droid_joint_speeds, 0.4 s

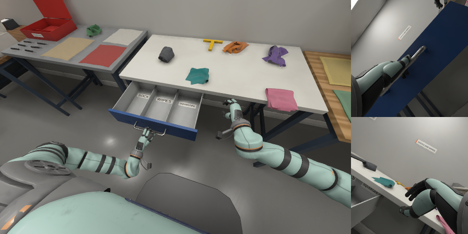R joints 46 48 -64 122 -6 -73 120, 518 -68 870, 60 34 -72, 76 0 64, 25, tips 12 21 104, 18 58 105, 3 58 105. L joints 17 58 -82 104 -50 -100 163, 364 278 695, 82 1 -58, -58 0 -82, 0, tips 54 -81 67, 20 -68 88, 4 -71 93. Torso joints 202. Base. Head 18 48. Camera 157 25 1308, 49 21 -85, 30 -95 -5

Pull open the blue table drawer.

[0.00, 0.00, 0.00, 0.00, 0.00, 0.00, 0.00, 0.69, 0.000, 0.000, 0.000, 0.000, 0.000, 0.000, 0.000, 0.000, 0.000, -0.04, 0.01, 0.00, 0.03, -0.02, -0.03, 0.00, 1.00, 0.000, 0.000, 0.000, 0.000, 0.000, 0.000, 0.000, 0.000, 0.000, 0.000, 0.000, 0.000, 0.000, 0.00, 0.00]
